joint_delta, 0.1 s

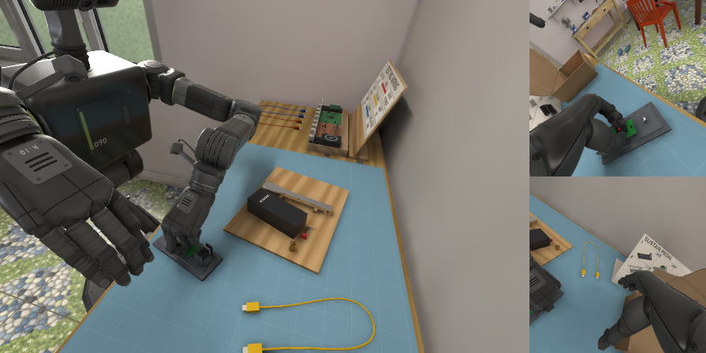R joints 106 62 -59 114 -101 99 -133, 476 -289 236, 0 0 -100, 100 0 0, 96, tips 15 -12 123, 21 106 124, 4 106 125, -13 107 122, -28 104 102. L joints 87 8 -74 86 90 -68 -22, 442 -140 39, -1 -1 -100, 12 99 -1, 9, tips 15 -34 124, 23 -58 126, 7 -59 125, -10 -43 56, -22 -41 51. Torso joints 184. Base. Camera 725 -391 495, -30 73 -61, 91 42 5

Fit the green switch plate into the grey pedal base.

L500502490500502510497491t502486495i498509497m499506497r500501500l501500501 B500500500
